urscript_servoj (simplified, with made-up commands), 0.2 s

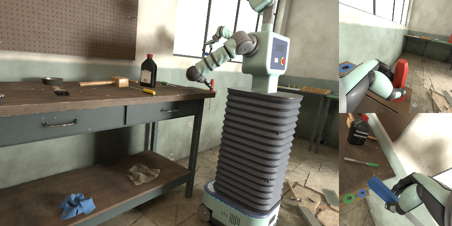R joints 84 58 -51 102 103 -94 65, 538 -126 1157, 0 0 -100, 91 42 0, 20, tips 12 20 104, 18 51 105, 4 52 105. L joints 46 31 -53 91 112 -54 24, 400 -55 909, -58 -54 -61, -68 73 0, 21, tips 13 -21 104, 18 -54 105, 3 -55 105. Torso joints 285. Base. Camera -593 1410 1085, 68 -70 -23, -70 -71 9
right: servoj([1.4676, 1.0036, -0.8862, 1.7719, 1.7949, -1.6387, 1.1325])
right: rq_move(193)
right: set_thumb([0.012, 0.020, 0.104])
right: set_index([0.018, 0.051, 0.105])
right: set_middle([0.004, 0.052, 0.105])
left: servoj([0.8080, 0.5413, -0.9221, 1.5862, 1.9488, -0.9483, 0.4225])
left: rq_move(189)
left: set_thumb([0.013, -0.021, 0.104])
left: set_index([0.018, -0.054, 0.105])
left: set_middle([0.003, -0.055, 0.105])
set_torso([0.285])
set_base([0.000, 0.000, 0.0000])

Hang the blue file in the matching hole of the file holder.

right: rq_move(241)
right: set_thumb([0.014, 0.040, 0.098])
right: set_index([0.017, 0.040, 0.100])
right: set_middle([0.004, 0.045, 0.102])
left: servoj([0.8091, 0.5409, -0.9224, 1.5862, 1.9478, -0.9479, 0.4234])
left: rq_move(183)
left: set_thumb([0.013, -0.020, 0.104])
left: set_index([0.018, -0.056, 0.105])
left: set_middle([0.003, -0.057, 0.105])
set_base([0.000, 0.000, -0.0002])
